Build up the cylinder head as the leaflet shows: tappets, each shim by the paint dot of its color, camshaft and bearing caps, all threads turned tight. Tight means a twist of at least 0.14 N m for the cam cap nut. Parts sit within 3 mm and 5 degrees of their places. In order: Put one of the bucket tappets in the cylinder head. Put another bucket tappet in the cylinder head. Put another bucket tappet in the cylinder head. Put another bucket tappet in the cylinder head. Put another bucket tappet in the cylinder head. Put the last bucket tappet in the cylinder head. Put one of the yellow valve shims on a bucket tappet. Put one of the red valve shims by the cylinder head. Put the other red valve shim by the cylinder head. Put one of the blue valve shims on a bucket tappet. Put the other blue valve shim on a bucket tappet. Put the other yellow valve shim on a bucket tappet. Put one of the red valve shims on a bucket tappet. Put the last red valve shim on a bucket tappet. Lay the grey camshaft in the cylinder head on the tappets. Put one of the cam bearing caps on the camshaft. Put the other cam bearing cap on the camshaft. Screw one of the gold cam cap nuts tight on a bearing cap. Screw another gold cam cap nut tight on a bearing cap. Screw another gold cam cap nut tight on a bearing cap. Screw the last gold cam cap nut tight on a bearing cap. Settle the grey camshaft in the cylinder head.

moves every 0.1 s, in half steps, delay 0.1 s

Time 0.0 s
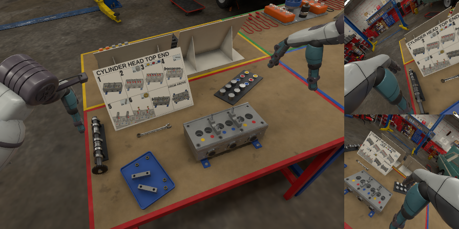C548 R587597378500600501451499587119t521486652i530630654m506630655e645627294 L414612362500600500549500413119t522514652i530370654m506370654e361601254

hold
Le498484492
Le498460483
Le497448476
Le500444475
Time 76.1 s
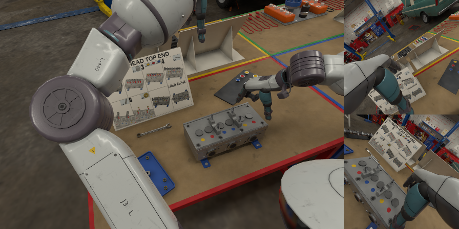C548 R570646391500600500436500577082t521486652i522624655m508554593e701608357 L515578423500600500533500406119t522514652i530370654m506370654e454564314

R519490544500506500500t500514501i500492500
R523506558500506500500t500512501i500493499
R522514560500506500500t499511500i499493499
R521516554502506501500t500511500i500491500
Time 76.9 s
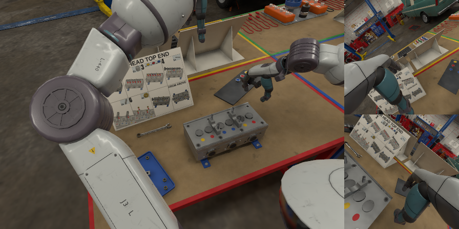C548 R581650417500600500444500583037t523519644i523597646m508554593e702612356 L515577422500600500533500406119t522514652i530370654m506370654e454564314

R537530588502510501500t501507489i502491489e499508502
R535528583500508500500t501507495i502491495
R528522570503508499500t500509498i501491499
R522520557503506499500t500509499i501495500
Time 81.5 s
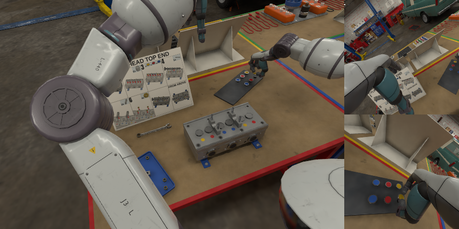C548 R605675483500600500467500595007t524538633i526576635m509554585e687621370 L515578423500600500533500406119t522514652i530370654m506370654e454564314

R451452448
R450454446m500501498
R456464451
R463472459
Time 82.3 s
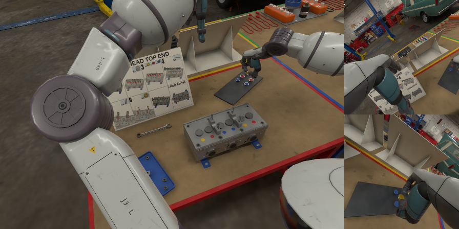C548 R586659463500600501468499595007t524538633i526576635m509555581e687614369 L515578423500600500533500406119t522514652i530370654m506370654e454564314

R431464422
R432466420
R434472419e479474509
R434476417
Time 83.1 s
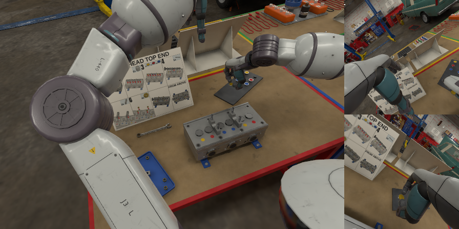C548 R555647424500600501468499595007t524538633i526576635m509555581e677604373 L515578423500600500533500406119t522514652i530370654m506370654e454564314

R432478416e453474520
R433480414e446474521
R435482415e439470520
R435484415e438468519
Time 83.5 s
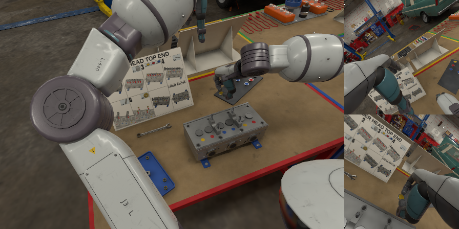C548 R541642405500600501467499595007t524538633i526576635m509555581e665597377 L515578423500600500533500406119t522514652i530370654m506370654e454564314

R433490414e429468518
R435494415e427472517
R443504424e431480515
R451512435e438490514
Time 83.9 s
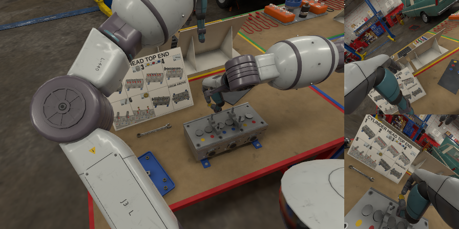C548 R527641387500600501468500595007t524538633i526576635m509555581e650591381 L515578423500600500533500406119t522514652i530370654m506370654e454564314

R462522448e449494511
R470528459
R473540462
R474552463
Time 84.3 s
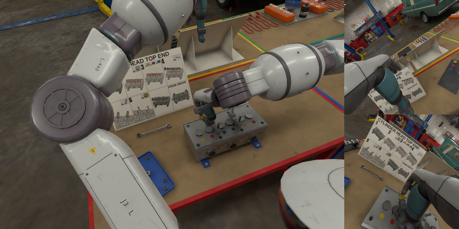C548 R521646378500600500468500595007t524538633i526576635m509555581e642591383 L515577423500600500533500406119t522514652i530370654m506370654e454564314

R481552476
R492544489e483518507
R499524497e495506502
R501508498
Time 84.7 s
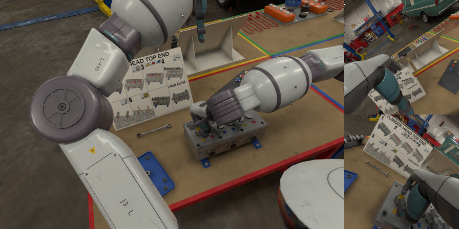C548 R517657373500600500467500595007t524538633i526576635m509555581e635595385 L515578423500600500533500406119t522514652i530370654m506370654e454564314

hold
hold
hold
R502504501
R503508499
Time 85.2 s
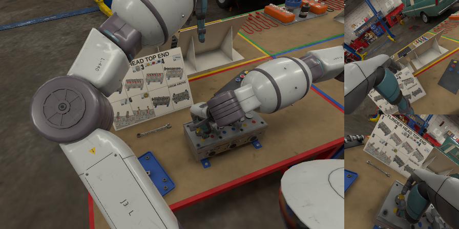C548 R517657373500600500467500595007t524538633i526576635m509555581e636596385 L515578423500600500533500406119t522514652i530370654m506370654e454564314

R503510499
R500510500
R500508500
R500506500
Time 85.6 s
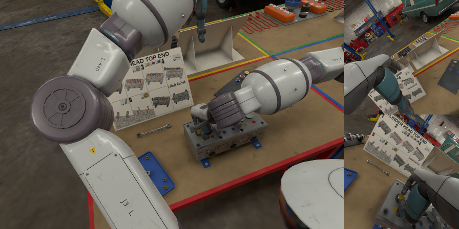C548 R518659373500600500467500595007t524538633i526576635m509555581e636597386 L515578423500600500533500406119t522514652i530370654m506370654e454564314

R500506500
R500500500
hold
hold
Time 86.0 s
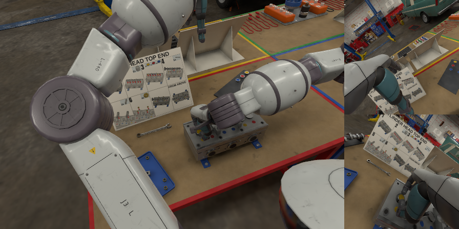C548 R518659373500600500467500595007t524538633i527576635m509555581e636597386 L515577423500600500533500406119t522514652i530370654m506370654e454564314

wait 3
Rm500501499
Rt500501500i500499500m500500499
Rt500499500i500501500m500499500
Rm500499501
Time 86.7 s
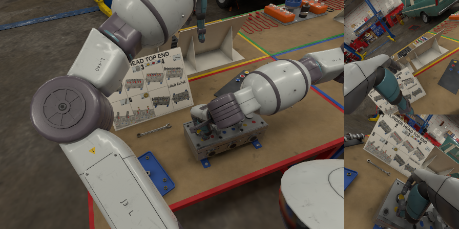C548 R518659373500600500467500595008t524538633i527576635m509555581e636597386 L515578423500600500533500406119t522514652i530370654m506370654e454564314

Rt500499500
Rt500498500i500502500
Rt500497500i499503500
Ri499504500
Ri499504500m500500502
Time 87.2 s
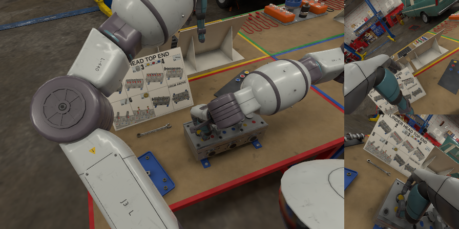C548 R518659373500600500467500595011t524535633i526578635m509554582e636597386 L515578423500600500533500406119t522514652i530370654m506370654e454564314

Rm500500506
R500498500m500500508
R504478505m500500507
R510450515m499500505
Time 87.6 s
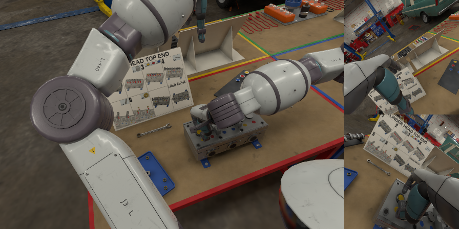C548 R518659373500600500467500595013t524534633i526582635m509554587e636597386 L515578423500600500533500406119t522514652i530370654m506370654e454564314

R523440533
R535444549m500500502e550482484
R538458552501500498500e551484485
R534470550502500496500
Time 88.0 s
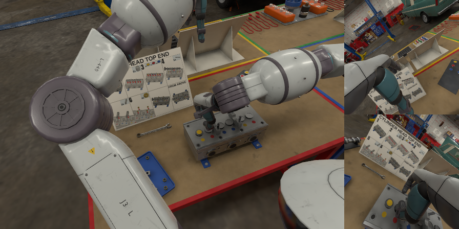C548 R523646381500600500467500595013t524534633i526582635m509554592e646592383 L515577423500600500533500406119t522514652i530370654m506370654e454564314

R532478549502498496500
R534478555502498496500
R544482569503500495500e543502487
R553486583502500492500e546504486
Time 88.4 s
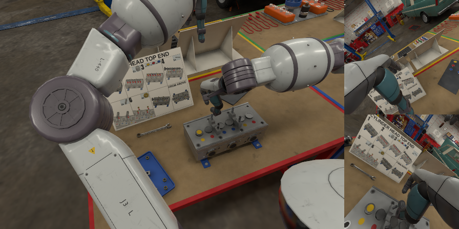C548 R530642391503600501466500594013t524534633i526582635m509554593e652593381 L515578423500600500533500406119t522514652i530370654m506370654e454564314

R556494589502498492500e546510486
R556502594503498495500e546514486
R553508595503498495500
R554512593504500493500
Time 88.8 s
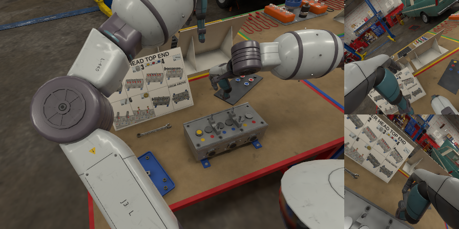C548 R542640410508600502465500594013t524534633i526582635m509554593e662595378 L515578423500600500533500406119t522514652i530370654m506370654e454564314

R554516593504500493500
R554518593504498493500e524516493
R555524591506498494500e522516494
R554528590506498494500e515518497
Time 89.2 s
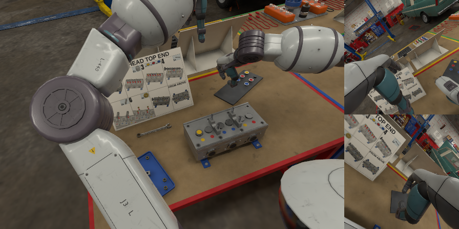C548 R554643431513599504464501593013t524534633i526582635m509554593e668599377 L515578423500600500533500406119t522514652i530370654m506370654e454564314

R555534588504498493500e515518497
R553538588503498495500
R552540585505498496500
R553546583506500494500
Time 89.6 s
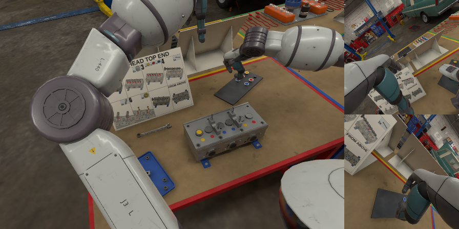C548 R566650451518598506463501593013t524534633i526582635m509554593e671603376 L515578423500600500533500406119t522514652i530370654m506370654e454564314

R553548583506500494500e500522504
R551552582504498493500e497522505
R550554579506498494500e497522505
R550556577506498494500e494524506
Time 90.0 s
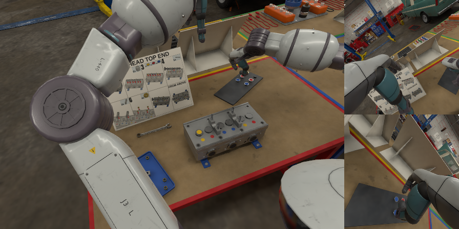C548 R578660469523597508463501593013t524534633i526582635m509554593e672609377 L515578423500600500533500406119t522514652i530370654m506370654e454564314

R544554569e491526509
R536554560e492526507
R525550543503500499500
R514546524
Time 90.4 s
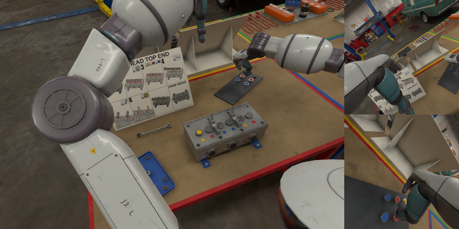C548 R588672485525596510462501592013t524534633i526582635m509554593e670614379 L515578423500600500533500406119t522514652i530370654m506370654e454564314

R506530510
R501510503
hold
hold
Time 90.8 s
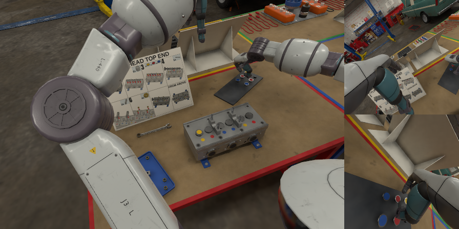C548 R590679489526596511462500592013t524534633i526582635m509554593e669617379 L515578423500600500533500406119t522514652i530370654m506370654e454564314

R498510499
R498520499
R498520499
R500514500
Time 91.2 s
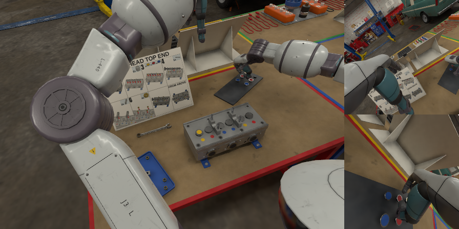C548 R590681488526596511462500592013t524534633i526582635m509554593e669618379 L515578423500600500533500406119t522514652i530370654m506370654e454564314

hold
hold
R500500500
hold
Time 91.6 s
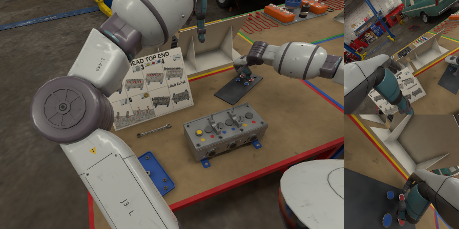C548 R590683488526596511462500592013t524534633i526582635m509554593e669619379 L515577423500600500533500406119t522514652i530370654m506370654e454564314

Rt500501500i500499500
Rt500504500i500496500
hold
Rt500504500i500496500
Ri500495500
